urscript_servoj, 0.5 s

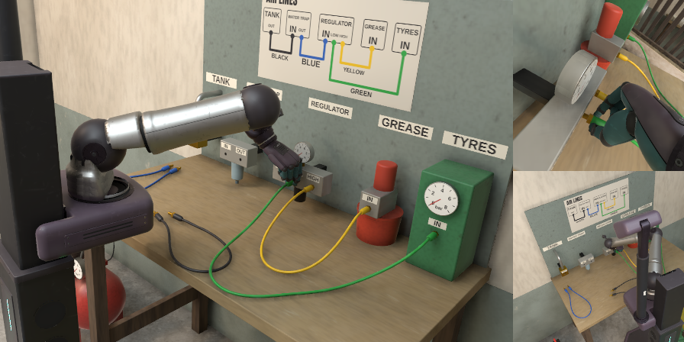R joints 34 74 73 93 68 -89 -37, 636 -18 116, 28 6 -96, 22 -98 0, 2, tips 15 35 124, 16 59 126, 7 45 63, -10 43 56, -22 42 50. Torso joints 705. Base. Camera -359 -1001 684, 61 70 -36, 77 -64 6
servoj([0.6013, 1.2929, 1.2664, 1.6161, 1.1932, -1.5500, -0.6505])
rq_move(249)
set_thumb([0.015, 0.035, 0.124])
set_index([0.016, 0.059, 0.126])
set_middle([0.007, 0.045, 0.063])
set_ring([-0.010, 0.043, 0.056])
set_little([-0.022, 0.042, 0.050])
set_torso([0.705])
set_base([0.000, 0.000, 0.0000])

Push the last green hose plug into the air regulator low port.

servoj([0.5573, 1.3073, 1.2573, 1.5493, 1.1912, -1.5402, -0.6726])
rq_move(255)
set_thumb([0.020, 0.064, 0.111])
set_index([0.022, 0.029, 0.111])
set_ring([-0.010, 0.044, 0.055])
set_little([-0.021, 0.042, 0.050])
set_base([0.000, 0.000, -0.0004])
